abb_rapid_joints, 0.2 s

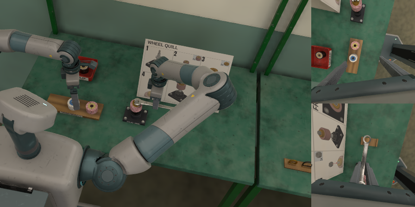R joints -52 135 35 113 -74 58 -38, 553 -330 130, 0 -1 -100, -100 3 0, 17. L joints 94 19 -82 116 -83 97 -154, 475 11 208, 0 0 -100, -95 -31 0, 128. Torso joints 697. Base. Camera -379 -376 1442, 58 3 -81, 17 -98 8
T_ROB_R: MoveAbsJ [-52.4,135.2,35.0,112.6,-73.7,57.6,-37.7], vmax, fine, tool0;
T_ROB_R: g_MoveTo 17.2;
T_ROB_L: MoveAbsJ [93.8,18.9,-81.8,116.2,-82.6,96.9,-153.9], vmax, fine, tool0;
T_ROB_L: g_MoveTo 128.0;
Set_torso [697.3];
Set_base [0.0,0.0,0.0];

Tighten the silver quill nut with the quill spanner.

T_ROB_R: MoveAbsJ [-49.9,134.9,32.5,116.5,-74.3,55.6,-22.5], vmax, fine, tool0;
T_ROB_R: g_MoveTo 9.2;
T_ROB_L: MoveAbsJ [93.8,19.0,-81.8,116.3,-82.6,96.8,-153.9], vmax, fine, tool0;
